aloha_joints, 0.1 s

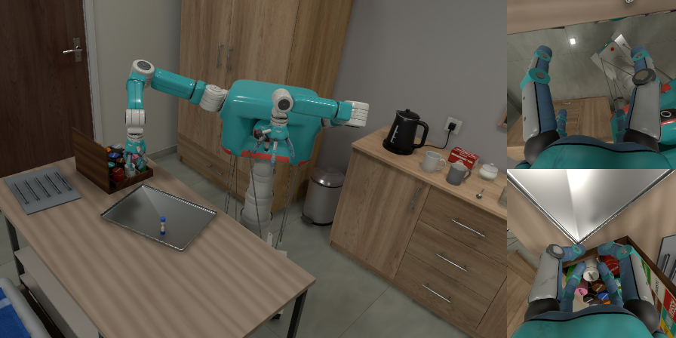R joints 91 103 -100 107 -78 74 -58, 376 -514 136, -1 -3 -100, -22 -98 3, 28, tips 0 -21 123, 21 0 123, 0 21 123, -21 0 123. L joints 113 35 -73 86 -66 97 -12, 417 31 308, 0 0 -100, 0 -100 0, 126, tips 0 73 123, 73 0 123, 0 -73 123, -73 0 123. Torso joints 423. Base. Camera 1819 7 1071, -86 -3 -51, -10 99 12
[1.964, 0.610, -1.274, 1.510, -1.151, 1.687, -0.218, 1.00, 0.000, 0.073, 0.123, 0.073, 0.000, 0.123, 0.000, -0.073, 0.123, -0.073, 0.000, 0.123, 1.587, 1.789, -1.744, 1.875, -1.366, 1.299, -1.012, 0.22, 0.000, -0.021, 0.123, 0.021, 0.000, 0.123, 0.000, 0.021, 0.123, -0.021, 0.000, 0.123, 0.423, 0.000, 0.000, 0.000]

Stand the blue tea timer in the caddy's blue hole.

[1.963, 0.610, -1.274, 1.509, -1.150, 1.687, -0.218, 1.00, 0.000, 0.073, 0.123, 0.073, 0.000, 0.123, 0.000, -0.073, 0.123, -0.073, 0.000, 0.123, 1.624, 1.632, -1.752, 1.794, -1.339, 1.300, -0.927, 0.22, 0.000, -0.021, 0.123, 0.021, 0.000, 0.123, 0.000, 0.020, 0.123, -0.021, 0.000, 0.123, 0.423, 0.000, 0.000, 0.000]
